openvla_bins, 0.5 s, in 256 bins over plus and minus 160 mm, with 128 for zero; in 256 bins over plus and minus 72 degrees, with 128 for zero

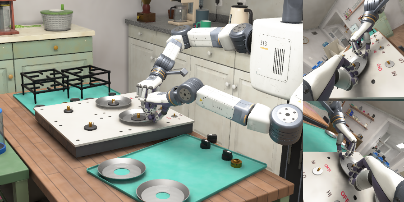R -14 29 1736, -18 98 -7, -42 -14 -89, 3, tips 14 34 124, 23 52 125, 5 52 125, -10 43 56, -22 42 51. L 5 59 1643, -30 80 53, 71 56 -44, 3, tips 14 -33 124, 22 -52 125, 6 -51 123, -10 -43 56, -22 -42 51. Base. Camera 628, 1 -95 -30

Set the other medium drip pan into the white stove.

121 113 77 127 126 128 82 128 120 128 129 139 129 128 140 128 128 126 133 128 126 133 125 112 81 129 117 126 80 129 135 129 129 116 128 128 116 129 128 130 135 128 130 132 128 128 128
